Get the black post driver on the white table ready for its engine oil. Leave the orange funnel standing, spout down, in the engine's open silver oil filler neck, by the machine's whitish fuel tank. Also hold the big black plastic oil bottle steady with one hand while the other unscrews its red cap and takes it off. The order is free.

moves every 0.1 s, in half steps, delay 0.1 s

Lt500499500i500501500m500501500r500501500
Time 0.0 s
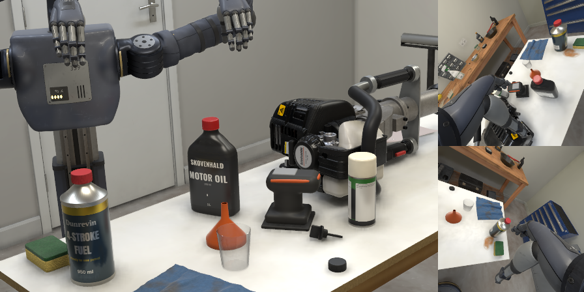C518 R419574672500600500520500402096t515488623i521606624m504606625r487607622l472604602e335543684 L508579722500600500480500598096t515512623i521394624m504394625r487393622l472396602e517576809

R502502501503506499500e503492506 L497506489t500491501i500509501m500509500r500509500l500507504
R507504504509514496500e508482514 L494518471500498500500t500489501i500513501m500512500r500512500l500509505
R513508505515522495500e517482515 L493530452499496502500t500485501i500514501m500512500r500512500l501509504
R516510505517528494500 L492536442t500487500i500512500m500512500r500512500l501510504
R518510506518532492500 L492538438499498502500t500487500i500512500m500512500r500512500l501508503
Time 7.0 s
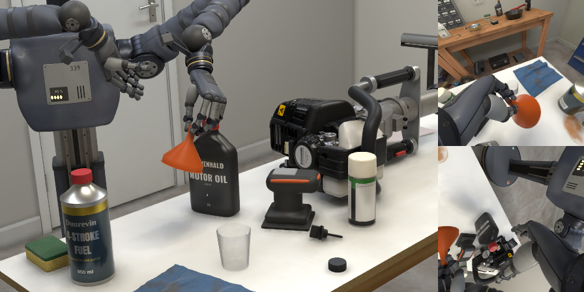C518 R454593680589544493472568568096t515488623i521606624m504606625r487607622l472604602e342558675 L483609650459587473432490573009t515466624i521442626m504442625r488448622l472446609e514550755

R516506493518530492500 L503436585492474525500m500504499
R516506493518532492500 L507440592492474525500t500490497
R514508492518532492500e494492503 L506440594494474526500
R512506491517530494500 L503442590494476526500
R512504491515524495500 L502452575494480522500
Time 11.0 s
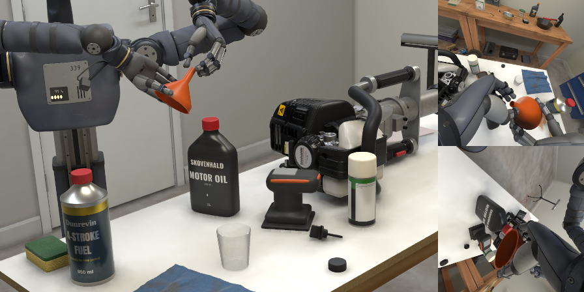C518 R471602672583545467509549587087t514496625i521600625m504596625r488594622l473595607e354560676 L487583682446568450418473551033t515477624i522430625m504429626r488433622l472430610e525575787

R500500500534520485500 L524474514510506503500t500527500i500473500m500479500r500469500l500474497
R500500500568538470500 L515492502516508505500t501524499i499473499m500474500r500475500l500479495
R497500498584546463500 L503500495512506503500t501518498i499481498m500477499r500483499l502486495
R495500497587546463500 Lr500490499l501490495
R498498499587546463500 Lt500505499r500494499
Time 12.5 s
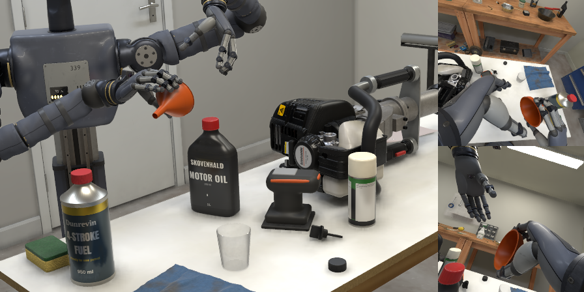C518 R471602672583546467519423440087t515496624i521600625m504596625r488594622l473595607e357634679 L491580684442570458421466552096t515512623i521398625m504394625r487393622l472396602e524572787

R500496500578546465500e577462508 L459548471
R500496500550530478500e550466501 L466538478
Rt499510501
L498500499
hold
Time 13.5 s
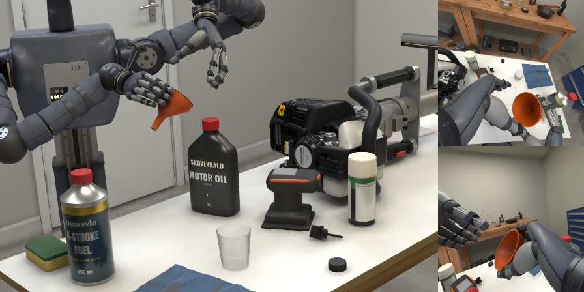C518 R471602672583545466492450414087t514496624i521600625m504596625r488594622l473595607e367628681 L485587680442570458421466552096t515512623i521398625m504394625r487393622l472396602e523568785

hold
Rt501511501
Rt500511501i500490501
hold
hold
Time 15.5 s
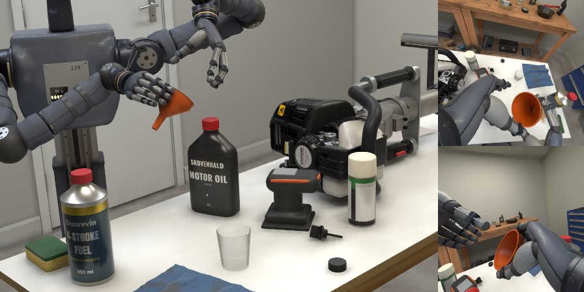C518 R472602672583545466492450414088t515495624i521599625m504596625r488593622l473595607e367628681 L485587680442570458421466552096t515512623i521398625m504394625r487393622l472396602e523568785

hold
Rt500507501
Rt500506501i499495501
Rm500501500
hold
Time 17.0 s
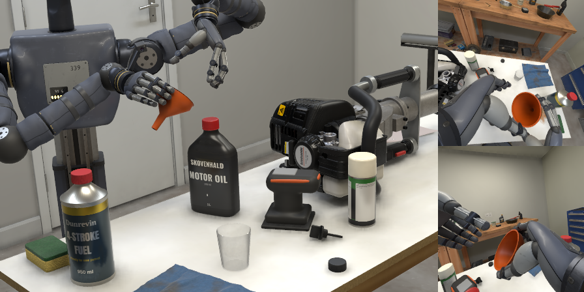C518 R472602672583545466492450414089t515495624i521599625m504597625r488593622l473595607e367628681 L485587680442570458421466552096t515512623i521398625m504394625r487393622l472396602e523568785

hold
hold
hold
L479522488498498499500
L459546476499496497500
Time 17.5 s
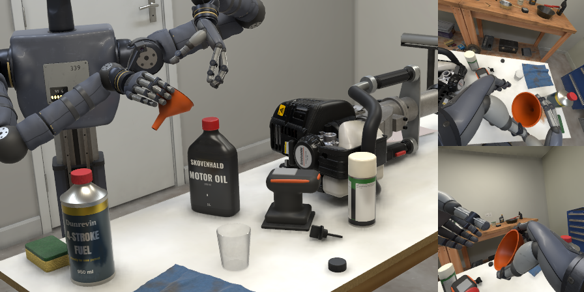C518 R472602672583545466492450414089t515495624i521599625m504597625r488593622l473595607e367628681 L484589679443570457421467551096t515512623i521398625m504394625r487393622l472396602e523567784

L453552473499498497500
L460544474
L470534480
L480524486
L490512494
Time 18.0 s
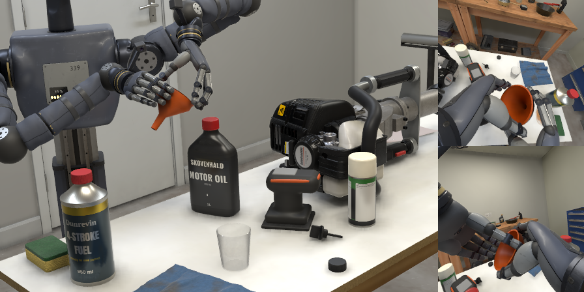C518 R472602672583545466492450414089t515495624i521599625m504597625r488593622l473595607e367628681 L474600673444571457420468551096t515512623i521398625m504394625r487393622l472396602e519558778

hold
hold
Li501496499
hold
Lt500489501i500504500m500506500r500508500l500506503
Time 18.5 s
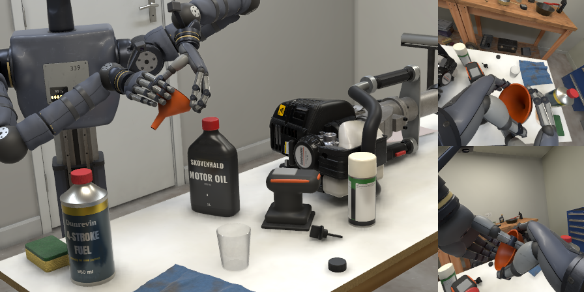C518 R472602672583545466492450414089t514495624i521599625m504597625r488593622l473595607e367628681 L474600673444571457420468551096t515512623i521394624m504394625r487393622l472396602e519557777

Li500510501r500511500l500508504
Lt500491501i500508501m500506500r500510500
Lt500498500i500501500m500506500l500499500
Lt500494501i500503501m500502501r500503500l500502501
Lt500489502i500506502
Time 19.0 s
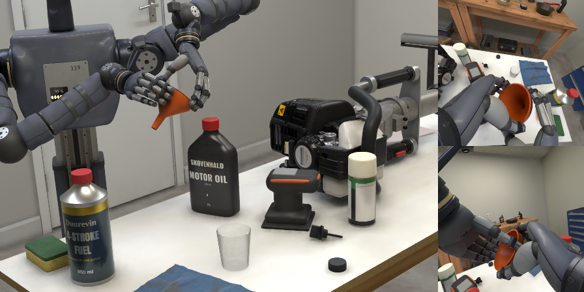C518 R472601672583545466492450414089t515495624i521599625m504597625r488593622l473595607e367628681 L474600673444571457420468551090t515505624i521400625m504400625r487405622l472402605e519557777

Lt500484502i500509502m501503501r500502500l500504502
hold
Lt500485501i499509501m500504500
hold
hold
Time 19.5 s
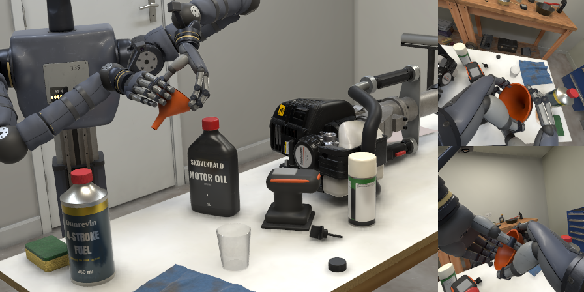C518 R472602672583545466492450414089t515495624i521599625m504597625r488593622l473595607e367628681 L474600673444571457420468551087t515503624i521401625m504400625r487406622l472406607e519557777

hold
Rt501504501i500496501 L502500501
Rt500501500i500499500 L503500499
Rt500499500i500501500m500501500r500501500l500501500 L504500500
R496498500t500498500i500502500m500503500r500503500l500502499 L507500500500498500500
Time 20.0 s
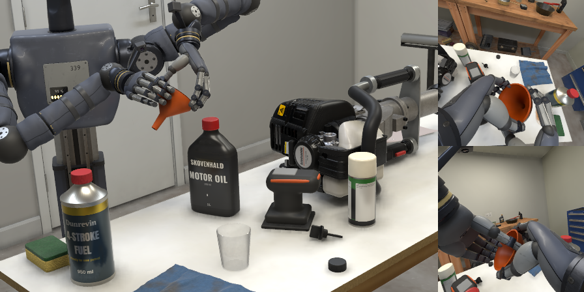C518 R472602672583545466492450414090t515494624i521600625m504597625r488594622l473595607e367628681 L474600673444571457420468551087t515503624i521401625m503400625r487406622l472406607e520558777

R483498502t500497500i500503500m500504500r500504500l500503499e485486486 L517500498
R471500502t500496500i500504500m500505500r500505500l500505498e470474476 L531500499501500498500t501486501r500502500
R459504504495498501500t500495499i500505499m500506500r500508500l500508496e456472472 L552498502504498493500
R453506509491496504500m500505500r500508500l499507496e450482475 L570494506509494489500
R460510514484494507500i500501500r500507500e453492482 L584490514517492482500
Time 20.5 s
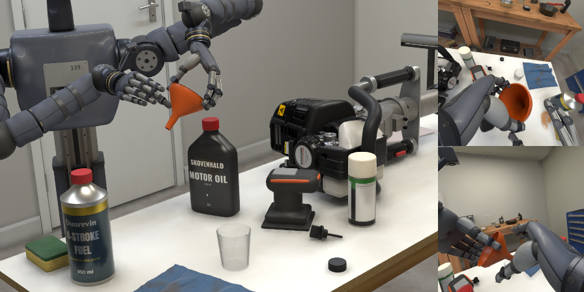C518 R464602673583545466494447415096t515488623i521605624m504605626r488603622l473601604e359624675 L486600673448574458418470548087t516503624i521401625m503400625r487406621l472406607e521562780

R472514516478492510500l499503498e460494486 L592486521522490478500
R482516519472490512500e465494489 L594486525524488475500
R488516521472488512500e469490489 L596486526525488473500
R492516518474488513500 L598488527523488472500
R490516517474490513500 L599492528522488474500
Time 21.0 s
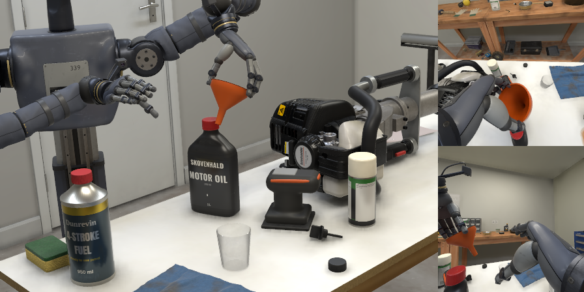C518 R458606678581545463507429430096t515487623i521606624m504606626r487607622l473601604e350621672 L512597680470591471408480534087t516502624i521401625m503400625r487406621l472406607e519558782

R489516519473490510500i500499500 L600496531520490477500
R489518519473488510500 L601498533518492481500
R492518518474488513500e475484492 L600502535517492482500
R492516518474488513500e477478491 L599506537515492483500
R489516519474490513500e479480492 L599506537515494483500
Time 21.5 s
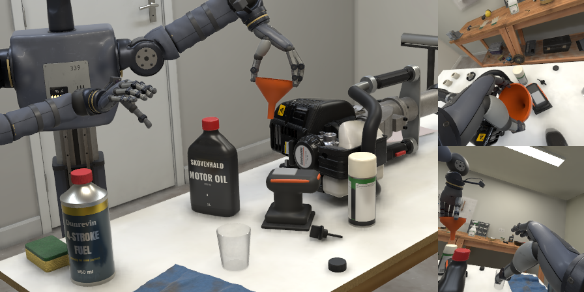C518 R456611683581544460521415451096t515487623i521605624m504606626r487607622l473601604e344618670 L539598690488598485403491524087t516502624i521401625m503400625r487406621l472406607e519559784

R489516519473490510500e481482493 L599506537516494484500t499486501m501504500r500502500
R489516519473488510500 L598506534515494483500
R490516517475488511500 L594510534515494483500
R492514514478492510500 L578528529513494486500
R493512512483494509500 L557548522508496491500
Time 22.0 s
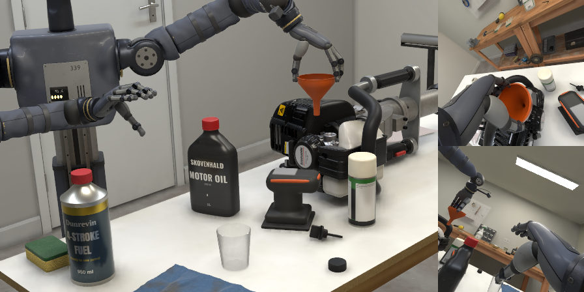C518 R453615687580541457533409475096t515487623i521605624m504606626r487607622l473601604e339614669 L564601700501600499402501518087t515502624i521401625m504400625r487406621l472406607e520561784

R496506507491496504500 L531556511504498493500
R499500502497498501500 L511548502
L498528499
L496508500500500500500
hold
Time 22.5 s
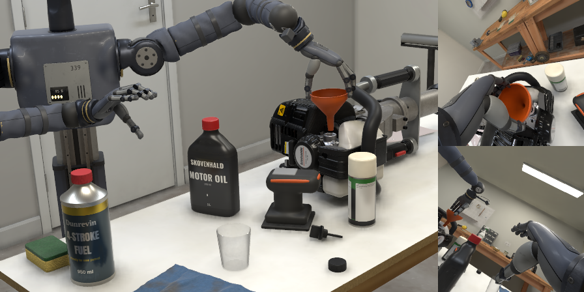C518 R453616688580541457535409479096t515487623i521605624m504606626r487607622l473601604e338613668 L569611702504600501402504517087t515502624i521401625m504400625r487406621l472406607e522566785

hold
L502512501501500503500
L503526499503500506500
L500530500501500505500
L500526500
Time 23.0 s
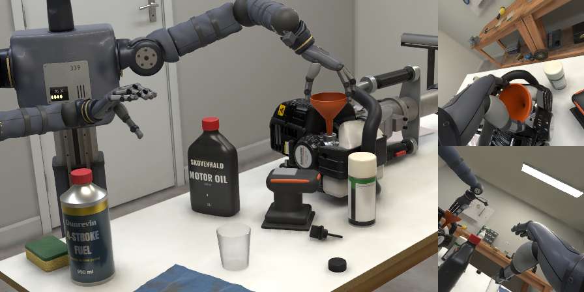C518 R453616688580541457535409479096t515487623i521605624m504606626r487607622l473601604e338613668 L569615702501600502402500517087t515502624i521401625m504400625r487406621l472406607e523568784

L500524500
L497524501
L497524501
L500522500
L500522500
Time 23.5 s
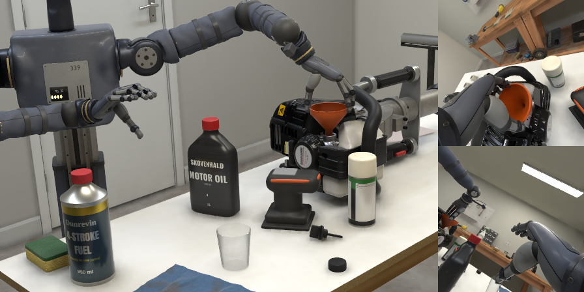C518 R453616688580541457535409479096t515487623i521605624m504606626r487607622l473601604e338613668 L569622702501600501402501517087t515502624i521401625m504400625r487406621l472406607e524571785

L500518500
L500510500
hold
hold
hold
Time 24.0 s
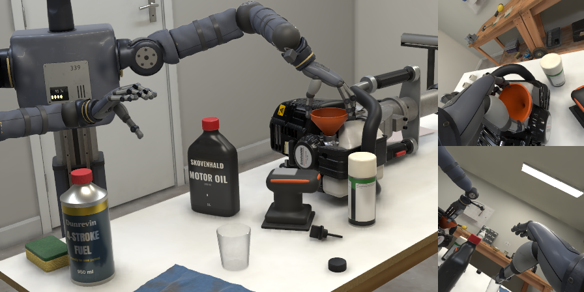C518 R453616688580541457535409479096t515487623i521605624m504606626r487607622l473601604e338613668 L569624702501600501402501517087t515502624i521401625m504400625r487406621l472406607e524572785

R500504504495498501500t500503501i500497502r500497500l499502499 Lt500493501i500505501m500502500r500501500
R501506510488496505500t500507502i500495502m500498500 L498498499t501500500i500501500m500501500r500501500
R501508514485496505500t500502501i500497501m500500499r500498500 Lt500502500i500498500m500498500r500498500l500499499
R501510514484494507500t500505501i500497501m500498500e504486498 Lt500503500i500497500m500497500r500497500l500497499
R500512516482494508500t500499500i500502500e500484496 L499496502t500503500m500496500r500495500l500496498
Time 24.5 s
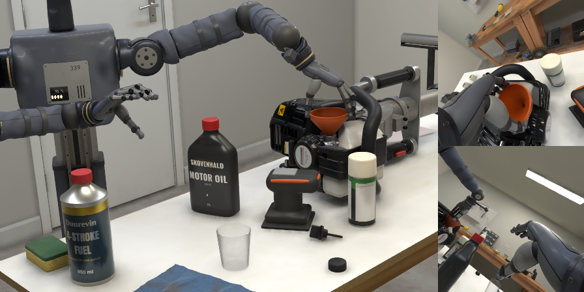C518 R453617691580540456539409489096t515491624i521601626m504605625r488604622l472602604e338612668 L569624702501600501402500517092t515505624i521398625m504398625r487405621l472406608e524572785

R500510516482494508500t500499500e504486498 Lt500508499i500495499m500495500r500488500l500493497
R502510517483494506500e504490498 L500494500i500496499r500490500l500492496
R503510515483494506500e505490499 L500490500
R501510514483494506500e504486498 L500468500t500501500i500501500l499495497
R501510514482494508500 L497450498500502500500i500501500
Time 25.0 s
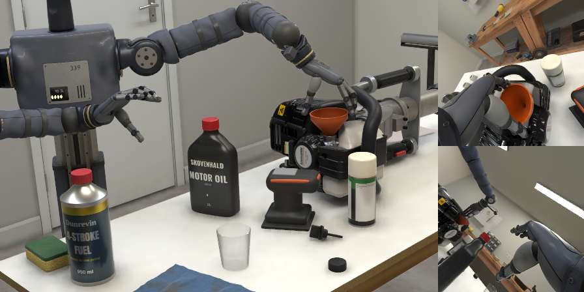C518 R453620694580537454545411507096t515490624i521602626m504604625r488604622l472602604e339609667 L569621702501600501402500517096t515513623i521394624m504393625r487394621l472398603e524571785

R500510516482494508500 L481444493500514500500
R500512516483494506500 L464452486500526500500
R500510516483494506500 L455470483500532500500
R501510514482494508500 L452486479500534500500
R503510515483494509500 L450498478499536502500
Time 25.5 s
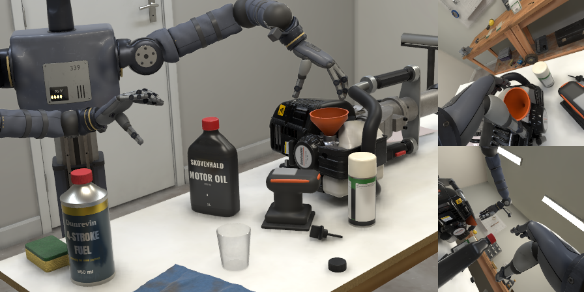C518 R453623699581534452550417524096t515490624i521602626m504604625r488604622l472602604e340606667 L560611698501600501408501539096t515513623i521395624m504393625r487393621l472399604e523569787

R503512515483494509500e506482497 L452502479499538502500
R500510516483494506500e508482498 L452502479500538500500
R500510516483494506500e503496499 L449500480500536500500
R500512516483494506500e496512500 L449500480499536502500
R501510514483494506500e496510500 L450500478499536502500
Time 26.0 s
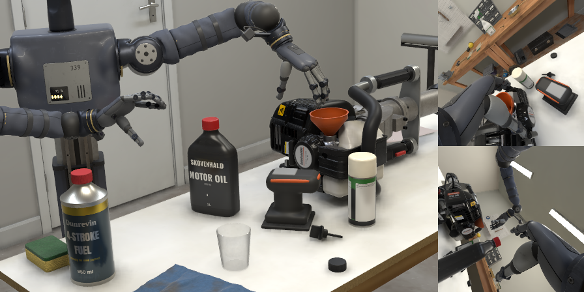C518 R454626703581531451553425540096t515490624i521602626m504604625r488604622l472602604e342604667 L547611692501600500426500568096t515513623i521395624m504393625r487393621l472399604e524573789

R502510513482494508500e501494498 L452500479500536500500
R504512514482494508500e503498499 L451502481500536500500
R505512512482494508500e497510501 L451502481499536502500
R506512510483494506500 L451500481499536502500
R506512506483494506500 L452500483500536500500
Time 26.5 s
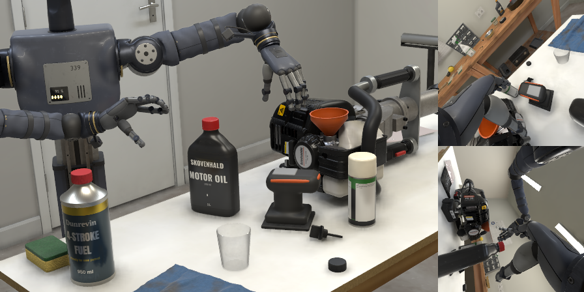C518 R455629706582528450555437555096t515490624i521602626m504604625r488604622l472602604e342605667 L534611687501600500453500588096t515513623i521395624m504393625r487393621l472399604e525577788

R507514504484492507500 L451500488500536500500
R512514500483494509500e506498501 L451500492499536502500
R513516498482494508500e501512503 L451500497499536502500
R513518498483494506500 L451498501500538500500
R515516495483494506500 L450498503502538501500
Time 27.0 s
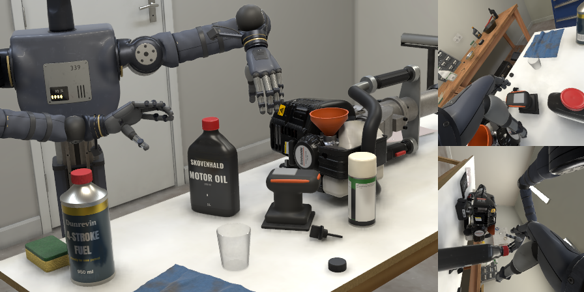C518 R458633706583525451555450567096t515490624i521602626m504604625r488604622l472602604e343605667 L521611685501600500485500599096t515513623i521395624m504393625r487393621l472399604e526582786

R515516495482494508500 L450500506502536501500
R516516493482494508500 L451500508500536500500
R516518493483494506500 L452498511499536502500
R517516494483494506500e512494500 L453498509499536502500
R517516494482494508500e504506500 L451500508502536501500
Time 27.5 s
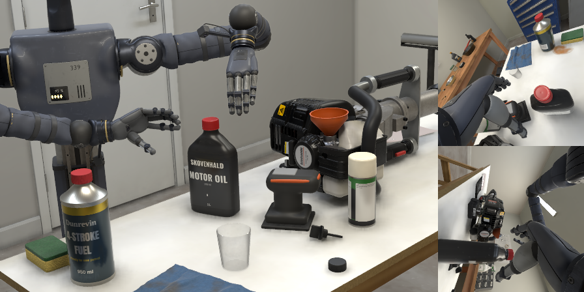C518 R462637705585522451553466577096t515490624i521602626m504604625r488604622l472602604e347602667 L508611687500600499519501598096t515513623i521395624m504393625r487393621l472399604e527585785

R516516493482494508500e506504501 L448500509502536501500
R513518494484494507500e512490500 L448498509500536500500
R515518495484494507500 L453498509499534502500
R517516494482494508500 L461498507499530502500
R517516494482494508500 L469500505500528500500
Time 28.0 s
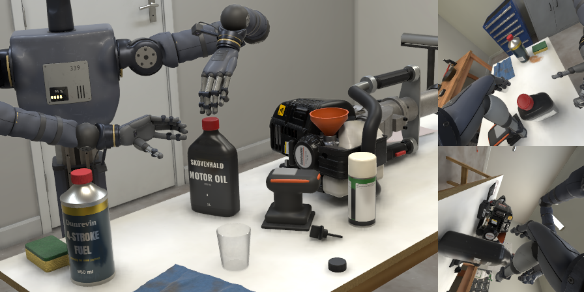C518 R467642703586520453550483585096t515490624i521602626m504604625r488604622l472602604e351600668 L495611689500600500549500587096t515513623i521395624m504393625r487393621l472399604e526579784

R516516493483494506500 L482500503502540501500
R514516492483494506500e512498503 L493500500502556501500
R511514493485494505500e506502501 L501500498500566500500
R510512494490496506500e506502501 L501500498499562502500
R505506499494498503500e506500501 L500500500499540502500
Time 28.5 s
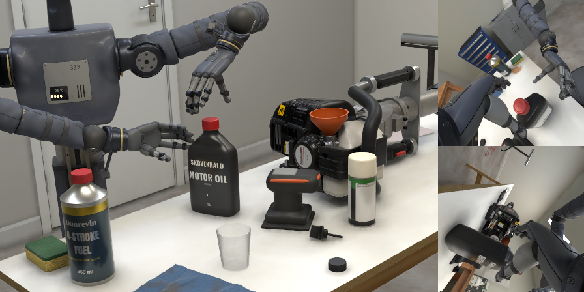C518 R471646701587518455547498588096t515490624i521602626m504604625r488604622l472602604e354599669 L493611689500600500584500554096t515513623i521395624m504393625r487393621l472399604e525570777

hold
hold
hold
hold
hold
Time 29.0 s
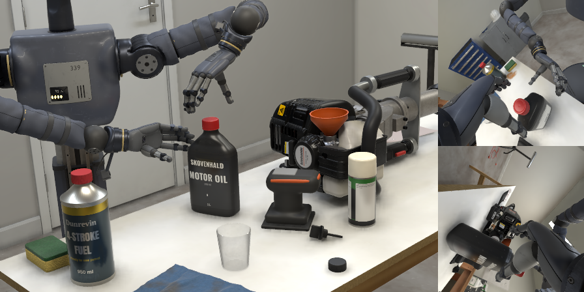C518 R471646701587517454546499589096t515490624i521602626m504604625r488604622l472602604e355599669 L493611689500600500588500548096t515513623i521394624m504393625r487393621l472399604e524569776

R499502497
hold
hold
hold
R525506485t500507501i500498500m500495500r500495500l500496502 L499518502t500490501i500513501m500509500r500509500l500508504
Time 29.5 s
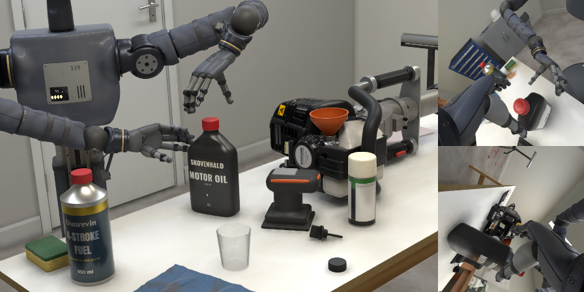C518 R471646701587517454546499589096t515490624i521602626m504604625r488604622l472602604e355599669 L493611689500600500587500549096t515513623i521395624m504393625r487393621l472399604e524569776

R552512470i500498500 L498536503t500487501i500517501m500513500r500513500l500511505
R561514466l500496502 L499540502t500485501i500515501m500513500r500512500l500511504
R557512471t500504500m500495500r500495500l500495502e517560515 L502534501i500514500m500513500r500512500l500511502
R542508476t500503500m500495500l500495502e510562515 L500526500i500507500m500512500r500512500l500506501
R525504485t500503500i500506498r500495500l500495502e506550513 L497518501i500506500m500512500r500512500l500505500
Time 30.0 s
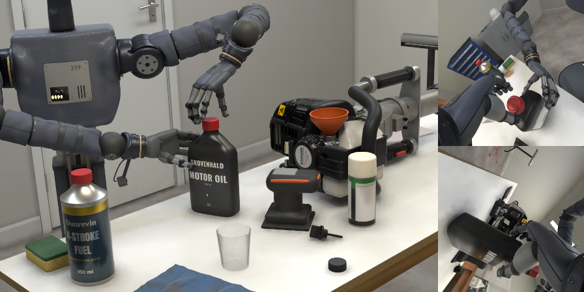C518 R485649694587518454546499589082t515499625i521595627m504596625r488596622l473592608e360612672 L493620690499600500587500549065t515495626i521417625m504412625r487412622l472415609e525573776

R511502493t500503500i500509498m500495500r500495500l500494501e502528508 L497512501t500498498i500504500m500505500r500505500l500503500
R504500498t500503500m500495500r500495500e501510503 L500510500t500491499m500505500r500504500
Rt500503500m500495500r500495500l500496500e500502500 L500508500t500496500i500503500m500501500
R500500500t500503500m500495500r500495500l500496500 Lt500487500i500508500m500505500
Rt500503500m500495500r500495500l500496500 Lt500499500i500501500m501500500
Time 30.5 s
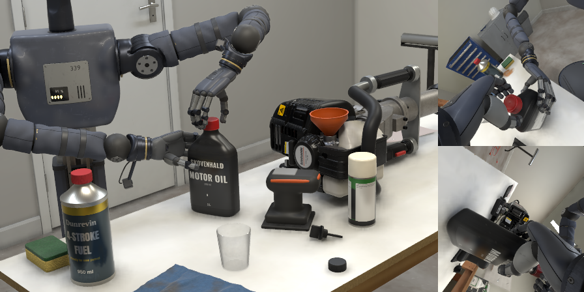C518 R487649693587517455546499589078t515503625i521602625m504589625r488589622l473584609e360616673 L493622690500600500587500549053t515489624i521422625m504420625r487420621l472418609e526574776

Rt500503500m500495500r500495500l500496500 Lt500488499i500504500m500503500
Rt500503500m500495500r500495500l500496500 Lt500501500i500496500m500499500
Rt500503500m500495500r500495500l500496500
Rt500503500m500495500r500495500l500496500
Rt500503500m500500499r500499500l500496500
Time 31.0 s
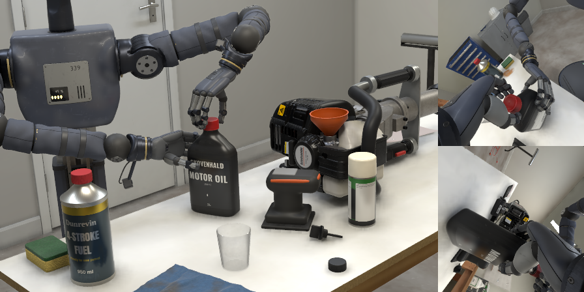C518 R486649693587517455546499589071t515507625i521602625m504582626r488582622l472578609e360616673 L493622690500600500587500549049t515485624i521421625m504421625r487420621l472418609e526574776

Rt500498500m500499500r500506500l500498500
Rt500510499i500496501m500497499r500506500l500512500
Rt501521498i500490502m500493499
Rt502529496i500486503m500491499r500499500
Rt502524496m500489498r500496500l501501500
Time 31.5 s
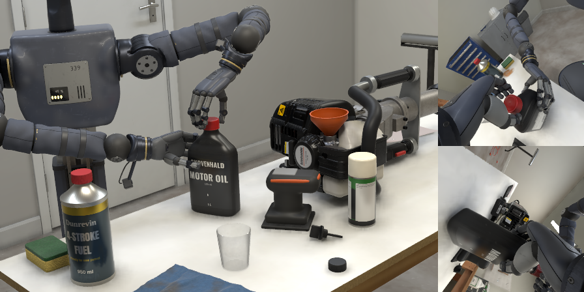C518 R486649692587517454546499589059t515514624i521590628m504585625r488587622l472589609e360616673 L493622690500600500587500549050t515486624i521421625m504421625r487420621l472418609e526574776

Rt502524496i500493500m500482497
Ri500493500m500481497r500496500l501500500
Rt501524495i500494499
Rr500497500l500501500
R499500502
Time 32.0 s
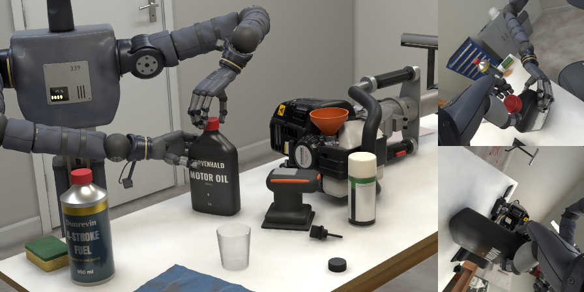C518 R486649693587517455546499589056t516514625i521585628m504584626r487585622l473589609e360616673 L493622690500600500587500549050t515486624i521421625m504421625r487420621l472418609e526574776

Rt501525495i500499500r500496499
hold
hold
Lt500499500i500501500m500501500r500501500
R500500500 Lt500495500i500505500m500505500r500505500l500504500
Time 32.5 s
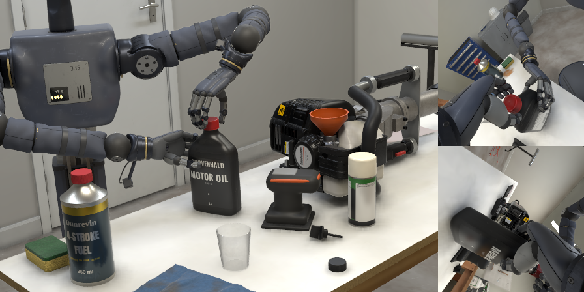C518 R486649693587517454546499589056t516515624i521586628m503584626r487585621l473588609e360615673 L493622690500600500587500549050t515486624i521421625m504421625r487420621l472418609e526574776

hold
Rt499524495m501482496r501496500 Lt500495500i500505500m500505500r500505500l500504500
Lt500496500i500505500m500505500r500505500l500504500
Lt500496500i500505500m500502500r500505500l500504500
Lt500501500i500501500m500499500r500505500l500504500
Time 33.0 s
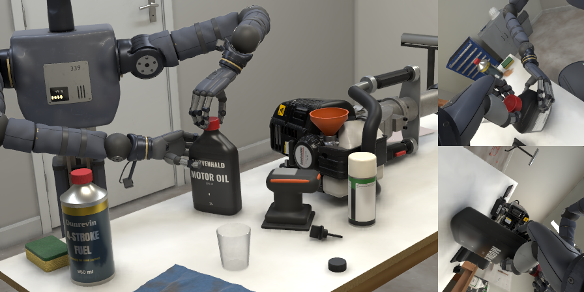C518 R487649693587517455546499589056t516515624i521586628m503584626r487585622l473588609e360616673 L493622690500600500587500549038t515481625i521428625m504427625r487428622l472425609e526574776

Lt501485497i500506499m500504499r500504500l500505500
Lt502471491i499514496m500508497
Lt503466489i499517495m500510497
Lt503469490
L500500500500490500500t503469490i500519495m501512497r500502500l500502500
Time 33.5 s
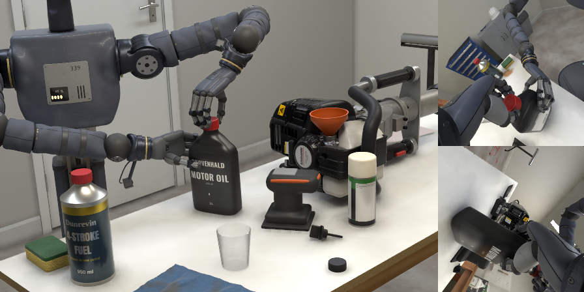C518 R487649693587517455546499589056t516515624i521586628m503584626r487584622l473588609e360616673 L493622690500600500587500548035t515477624i521428625m503426625r487432621l472429609e526574776

Rt498524495m502481495 L498500499500476500500t503468489i500520495m501513497
L500500500501456498500t504464486i499522494m501514496
L500500500501436498500t506464486
L498500499500424500500i498520494
L499500497500414500500t513463486m500516495r501505498
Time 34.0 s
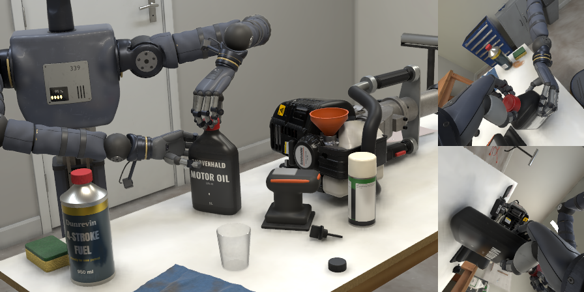C518 R487649693588517455546499589056t516514625i521586628m504583625r488584621l473588609e360617673 L492622690500600501559500581034t505477623i522431625m505425626r487432622l472431609e527587783

Rt498526495m501483497r500498500 L501500494500408500500t518463486r501507498
L504500493498404499500t522462485i497515495
L502500497501402498500t523462485i498511497e498410508
L503500499501402498500t524461485
L503502499501404498500i498514495e479338476
